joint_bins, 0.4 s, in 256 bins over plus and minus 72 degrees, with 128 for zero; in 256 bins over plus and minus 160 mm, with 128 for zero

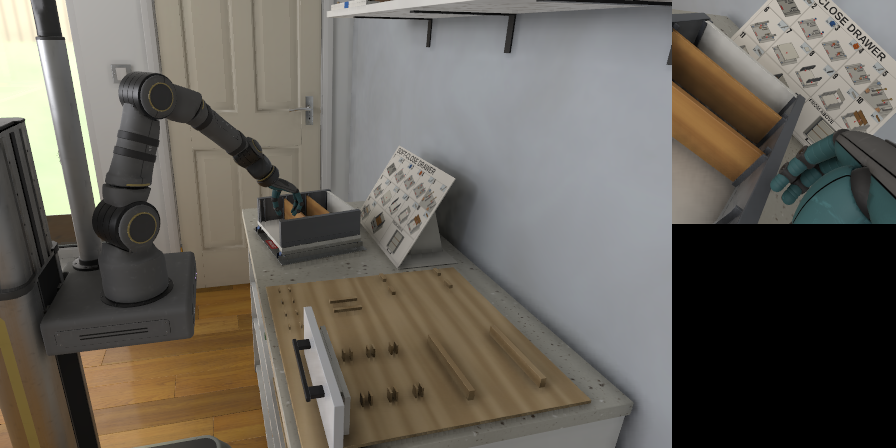R joints -42 12 -1 116 -45 23 75, 431 273 155, 0 11 -99, 100 9 1, 28, tips 12 19 104, 18 60 105, 3 60 105. Torso joints 495. Base. Camera 250 -988 627, 23 90 -37, 97 -24 2

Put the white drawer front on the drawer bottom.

163 124 133 133 162 117 72 89 128 128 128 128 128 128 128 128 128 128 128 128 128
